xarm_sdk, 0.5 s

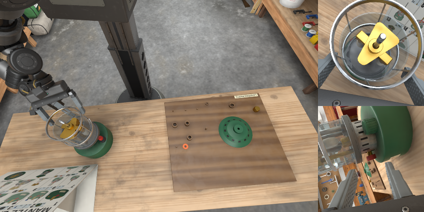R 452 -74 121, 35 88 -31, -12 -29 -95, 46. L 503 14 242, 43 27 -86, 53 -85 0, 105. Base. Camera 651 413 735, -43 -13 -89, -17 98 -6
right.set_servo_cartesian([451.6, -74.3, 121.0, -108.3, 0.4, -21.8])
right.set_gripper_position(354)
left.set_servo_cartesian([502.7, 14.2, 242.3, -179.9, -30.2, 32.2])
left.set_gripper_position(809)
base.move(0.0, 0.0, 0.0)

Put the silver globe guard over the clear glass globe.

right.set_servo_cartesian([451.5, -74.3, 121.1, -108.3, 0.4, -21.8])
left.set_servo_cartesian([502.2, 14.4, 196.8, -180.1, -30.4, 32.2])
left.set_gripper_position(735)
